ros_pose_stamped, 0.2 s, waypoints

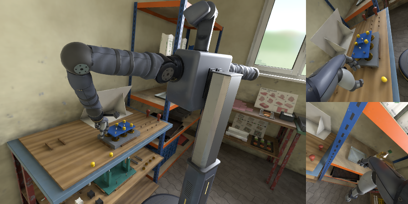R 391 -431 381, 0 0 -100, 100 5 0, 96, tips 15 -12 123, 21 106 124, 4 106 125, -13 107 122, -28 104 102. L 306 381 131, 0 0 -100, -80 60 0, 34, tips 15 -22 124, 24 -71 125, 6 -71 125, -10 -40 66, -21 -39 60. Base. Camera -451 680 632, 72 -61 -33, -61 -79 12
right_pose: {position: {x: 0.3907, y: -0.4307, z: 0.3808}, orientation: {x: 0.691, y: 0.723, z: 0.002, w: 0.001}}
right_gripper: {position: 0.0960}
right_thumb: {thumb_x: 0.0150, thumb_y: -0.0121, thumb_z: 0.1231}
right_index: {index_x: 0.0211, index_y: 0.1057, index_z: 0.1242}
right_middle: {middle_x: 0.0040, middle_y: 0.1063, middle_z: 0.1253}
right_ring: {ring_x: -0.0125, ring_y: 0.1067, ring_z: 0.1216}
right_little: {little_x: -0.0281, little_y: 0.1044, little_z: 0.1022}
left_pose: {position: {x: 0.3059, y: 0.3806, z: 0.1305}, orientation: {x: -0.446, y: 0.895, z: 0.001, w: 0.000}}
left_gripper: {position: 0.0338}
left_thumb: {thumb_x: 0.0152, thumb_y: -0.0223, thumb_z: 0.1244}
left_index: {index_x: 0.0239, index_y: -0.0707, index_z: 0.1249}
left_middle: {middle_x: 0.0061, middle_y: -0.0714, middle_z: 0.1252}
left_ring: {ring_x: -0.0102, ring_y: -0.0404, ring_z: 0.0661}
left_little: {little_x: -0.0211, little_y: -0.0388, little_z: 0.0596}
base: {forward: 0.0000, left: 0.0000, turn_left: 0.000}

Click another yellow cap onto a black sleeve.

right_pose: {position: {x: 0.3908, y: -0.4303, z: 0.3810}, orientation: {x: 0.691, y: 0.723, z: 0.002, w: 0.001}}
left_pose: {position: {x: 0.2729, y: 0.4176, z: 0.1144}, orientation: {x: -0.473, y: 0.881, z: 0.001, w: 0.000}}
left_gripper: {position: 0.0335}
left_thumb: {thumb_x: 0.0148, thumb_y: -0.0228, thumb_z: 0.1238}
left_middle: {middle_x: 0.0060, middle_y: -0.0709, middle_z: 0.1247}
left_ring: {ring_x: -0.0102, ring_y: -0.0404, ring_z: 0.0663}
left_little: {little_x: -0.0207, little_y: -0.0388, little_z: 0.0596}
